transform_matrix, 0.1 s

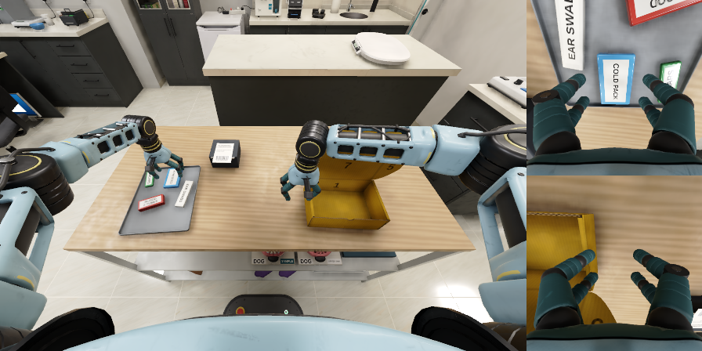R 441 -113 129, 0 0 -100, 0 100 0, 50, tips 19 -33 131, 19 33 131, -19 33 131, -19 -33 131. L 585 379 57, 0 0 -100, -8 100 0, 75, tips 19 46 131, 19 -46 131, -19 -46 131, -19 46 131. Base. Head 0 52. Camera 129 1 622, 61 0 -79, 0 -100 0
right matrix: -1.000 0.000 -0.005 0.441 0.000 1.000 0.000 -0.113 0.005 0.000 -1.000 0.129; gripper: 0.050; thumb: 0.019 -0.033 0.131; index: 0.019 0.033 0.131; middle: -0.019 0.033 0.131; ring: -0.019 -0.033 0.131
left matrix: -0.997 -0.083 0.000 0.585 -0.083 0.997 -0.003 0.379 0.000 -0.003 -1.000 0.057; gripper: 0.075; thumb: 0.019 0.046 0.131; index: 0.019 -0.046 0.131; middle: -0.019 -0.046 0.131; ring: -0.019 0.046 0.131
base: 0.000 0.000 0.000
head: -0.002 0.909

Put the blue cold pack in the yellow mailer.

right matrix: -1.000 0.000 -0.005 0.441 0.000 1.000 0.001 -0.113 0.005 0.001 -1.000 0.129; thumb: 0.019 -0.032 0.131; index: 0.019 0.032 0.130; ring: -0.019 -0.032 0.131
left matrix: -0.997 -0.083 0.002 0.587 -0.083 0.997 -0.001 0.379 -0.002 -0.001 -1.000 0.053; thumb: 0.019 0.045 0.131; index: 0.019 -0.044 0.131; middle: -0.019 -0.044 0.131; ring: -0.019 0.044 0.131
